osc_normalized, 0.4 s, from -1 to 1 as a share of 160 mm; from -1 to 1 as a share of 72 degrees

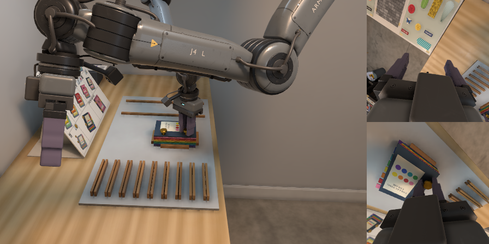R 177 -150 893, 0 0 -100, -36 93 0, 24. L 635 265 1179, 25 27 -93, -12 -94 -31, 94. Base. Camera 657 779 1496, -39 -78 -48, -90 43 4

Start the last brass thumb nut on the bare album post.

[0.000, 0.000, 0.000, 0.004, -0.001, -0.702, 0.64, 0.000, 0.000, 0.000, 0.000, 0.000, 0.000, -1.00, 0.000, 0.000, 0.000]
